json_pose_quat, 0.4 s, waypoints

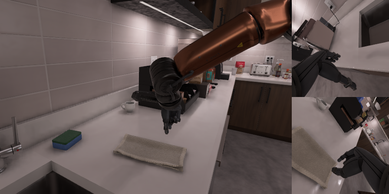R 196 -526 120, -1 0 -100, -65 -76 0, 12, tips 13 22 104, 13 57 105, 6 36 63, -8 34 56. L 536 51 121, 0 0 -100, -100 0 0, 81, tips 13 10 103, 18 -89 104, 3 -89 105, -11 -90 102. Camera 417 -61 372, -28 -92 -28, -96 28 3
{"right": {"position": [0.196, -0.526, 0.120], "rotation": [0.000, 0.939, -0.345, -0.004], "gripper": 0.012, "thumb": [0.013, 0.022, 0.104], "index": [0.013, 0.057, 0.105], "middle": [0.006, 0.036, 0.063], "ring": [-0.008, 0.034, 0.056]}, "left": {"position": [0.536, 0.051, 0.121], "rotation": [0.000, 0.707, -0.707, 0.000], "gripper": 0.081, "thumb": [0.013, 0.010, 0.103], "index": [0.018, -0.089, 0.104], "middle": [0.003, -0.089, 0.105], "ring": [-0.011, -0.090, 0.102]}}

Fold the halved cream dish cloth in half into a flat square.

{"right": {"position": [0.176, -0.527, 0.093], "rotation": [0.002, 0.824, -0.566, -0.007], "gripper": 0.013, "thumb": [0.013, 0.021, 0.104], "middle": [0.005, 0.036, 0.063], "ring": [-0.008, 0.034, 0.055]}, "left": {"position": [0.537, 0.051, 0.121]}}
